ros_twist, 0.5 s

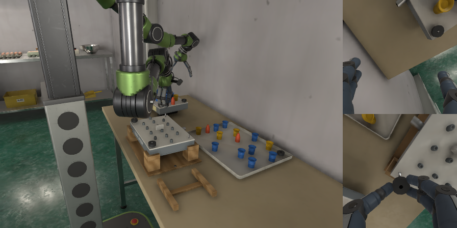R 321 48 165, -3 -2 -100, -82 -58 4, 19, tips 0 -19 144, 12 19 146, -12 17 146. L 647 450 193, 0 0 -100, -77 64 1, 126, tips 0 75 145, 12 -74 147, -12 -74 147. Base. Camera -156 -851 535, 45 80 -38, 87 -49 1

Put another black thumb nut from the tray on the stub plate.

right_twist: {linear: {x: 0.000, y: 0.001, z: -0.081}, angular: {x: -0.02, y: 0.01, z: 0.00}}
right_gripper: {position: 0.005}
right_thumb: {thumb_x: 0.000, thumb_y: 0.000, thumb_z: 0.000}
right_index: {index_x: 0.000, index_y: 0.000, index_z: 0.000}
right_middle: {middle_x: 0.000, middle_y: 0.000, middle_z: 0.000}
left_twist: {linear: {x: 0.000, y: 0.000, z: 0.000}, angular: {x: 0.00, y: 0.00, z: 0.00}}
left_gripper: {position: 0.126}
left_thumb: {thumb_x: 0.000, thumb_y: 0.000, thumb_z: 0.000}
left_index: {index_x: 0.000, index_y: 0.000, index_z: 0.000}
left_middle: {middle_x: 0.000, middle_y: 0.000, middle_z: 0.000}
cmd_vel: {linear: {x: 0.000, y: 0.000}, angular: {z: 0.000}}
